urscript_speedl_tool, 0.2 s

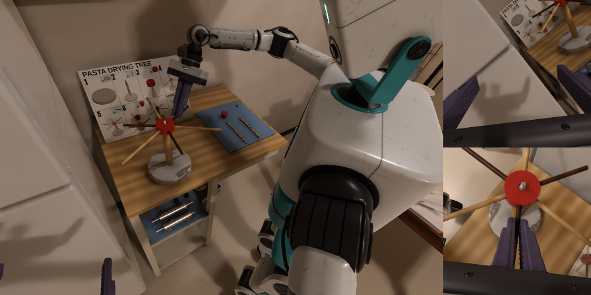R -114 481 621, -24 86 -45, -89 0 47, 8. L -221 399 96, -38 33 87, 88 43 21, 128. Base. Camera 716, 6 72 69, 100 -9 0

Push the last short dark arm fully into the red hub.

speedl(in_tool([0.011, 0.000, 0.007, 0.00, 0.00, 0.00]), a=5) # right
rq_move(255) # right
speedl(in_tool([0.000, 0.000, 0.000, 0.00, 0.00, 0.00]), a=5) # left
rq_move(0) # left
set_base([0.000, 0.000, 0.00])
